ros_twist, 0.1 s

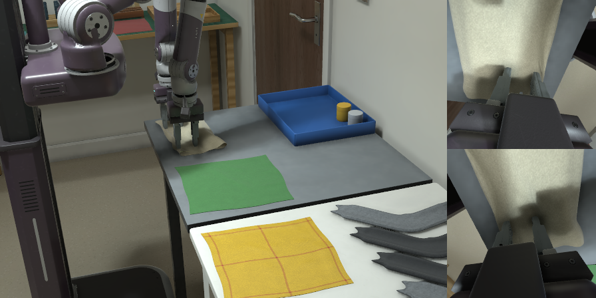R 296 -70 14, -3 5 -100, 100 0 -3, 38. L 284 80 14, -2 -7 -100, -100 0 2, 37. Base. Camera 21 -1671 766, 21 88 -43, 97 -25 -5

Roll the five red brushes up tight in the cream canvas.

right_twist: {linear: {x: -0.018, y: -0.002, z: 0.000}, angular: {x: -0.02, y: -0.01, z: 0.00}}
right_gripper: {position: 0.041}
left_twist: {linear: {x: -0.018, y: -0.005, z: 0.000}, angular: {x: -0.04, y: -0.02, z: 0.00}}
left_gripper: {position: 0.040}
cmd_vel: {linear: {x: 0.000, y: 0.000}, angular: {z: 0.00}}
